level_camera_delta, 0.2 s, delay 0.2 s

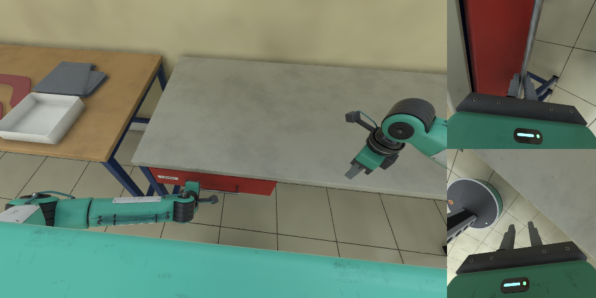R 377 506 285, 0 100 0, 73 0 68, 29. L -110 779 352, 9 75 66, -9 66 -74, 12. Base. Head 6 54. Camera 1470, 0 81 58, 100 0 0

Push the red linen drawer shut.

R500500499 L500499502501499499510 B500500500
